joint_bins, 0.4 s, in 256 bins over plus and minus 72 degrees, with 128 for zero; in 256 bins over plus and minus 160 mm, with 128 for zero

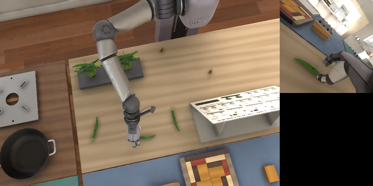R joints 122 70 38 92 -109 -34 51, 557 -373 46, 6 5 -100, 97 -25 5, 35, tips 13 16 105, 20 63 105, 5 63 105, -9 34 55. Torso joints 710. Base. Camera 699 -352 1109, -31 3 -95, 19 98 -3

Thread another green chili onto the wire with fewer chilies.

122 126 127 126 122 135 135 66 128 134 128 128 122 128 128 122 128 128 128 128 128 128 128 128
